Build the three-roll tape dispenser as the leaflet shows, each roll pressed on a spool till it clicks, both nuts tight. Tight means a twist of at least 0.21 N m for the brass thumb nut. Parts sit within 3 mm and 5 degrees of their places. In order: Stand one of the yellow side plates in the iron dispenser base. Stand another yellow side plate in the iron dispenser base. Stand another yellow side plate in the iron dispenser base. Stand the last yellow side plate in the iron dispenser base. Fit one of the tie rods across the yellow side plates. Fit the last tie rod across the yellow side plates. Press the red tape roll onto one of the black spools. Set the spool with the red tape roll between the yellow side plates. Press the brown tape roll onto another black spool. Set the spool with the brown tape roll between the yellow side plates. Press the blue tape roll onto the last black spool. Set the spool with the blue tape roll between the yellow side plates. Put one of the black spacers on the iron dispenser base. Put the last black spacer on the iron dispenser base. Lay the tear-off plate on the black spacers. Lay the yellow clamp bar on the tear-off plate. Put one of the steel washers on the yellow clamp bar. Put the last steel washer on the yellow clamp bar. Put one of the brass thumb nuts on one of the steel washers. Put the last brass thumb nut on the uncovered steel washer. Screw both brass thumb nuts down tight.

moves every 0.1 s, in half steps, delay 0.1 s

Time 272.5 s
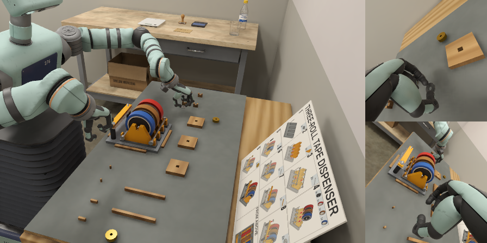C533 R453616401500600500553500585014t514521591i514558591m505537562e376587356 L508649504501600500404501473007t515475591i515449592m505462554e458597568

L424466470
L419464468t500496498i500504498
L417462466t500495498m500500499
L415462467t500494498i501505498
L415462467t500494497m500499498
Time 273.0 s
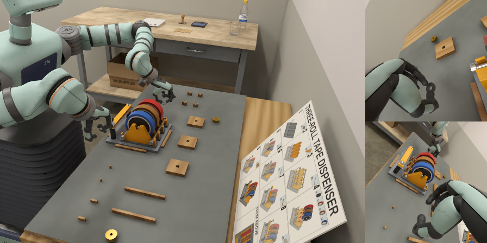C533 R453616401499600500553500585014t514521591i514558591m505537562e376587356 L488640495501600500404501473006t515475591i515449591m505463555e458590565

L415462467t500493497i501506497
L414464465
L414466465m500500499
L419474468i501507497e488430439
L431490472e474408439
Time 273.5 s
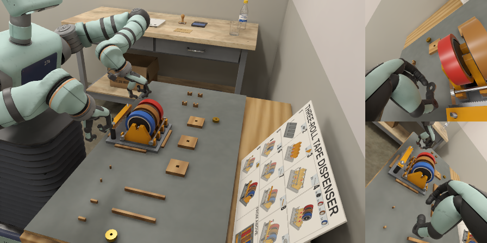C533 R453616401499600500553500585014t514521591i514558591m505537562e376587356 L465632486501600500404501473006t514475591i515449592m505462553e458575552

L453504483e470420448
L477514494e484466467
L494516502e498498486
L501506504t501494498i501506497
Lt501496499i501504498
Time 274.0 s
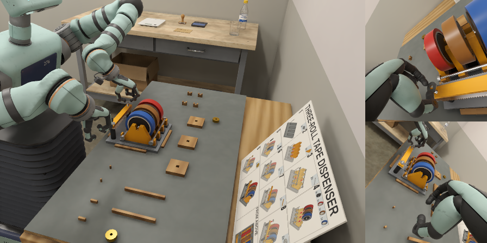C533 R453616401500600500553500585014t514521591i514558591m505537562e376587356 L457635482501600500404501473006t514475591i515450592m505462553e453560541

Lt501497499i501503498m500500501
Lm500500502
L495498504m500501503
L493500506e495490497
L494498508e493488496
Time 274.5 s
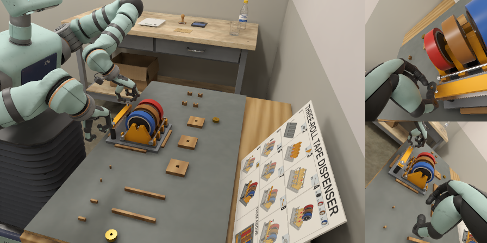C533 R453616401500600500553500585014t514521591i514558591m505537562e376587356 L457635483500600500404500473006t515475591i515450592m505463555e453559541

hold
hold
hold
L499500502
L499502502
L499502502
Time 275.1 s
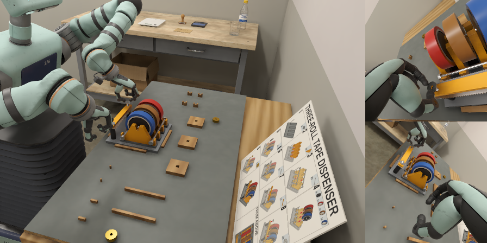C533 R453616401500600500553500585014t514521591i514558591m505537562e376587356 L456635483500600500404500473006t515475591i515450591m505463556e452557541

L499502502
L499502502
L499502502e499498496
hold
L499498502
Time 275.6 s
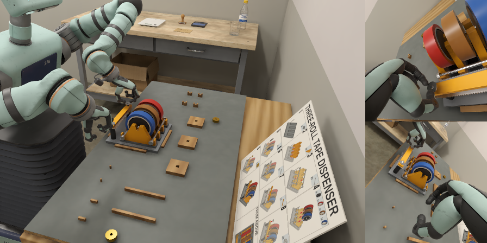C533 R453616401500600500553500585014t514521591i514558591m505537562e376587356 L456636483500600500404500473006t515475591i515450591m505463556e452557540

hold
hold
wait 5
L499502502
L499504504
L499504502e501502496
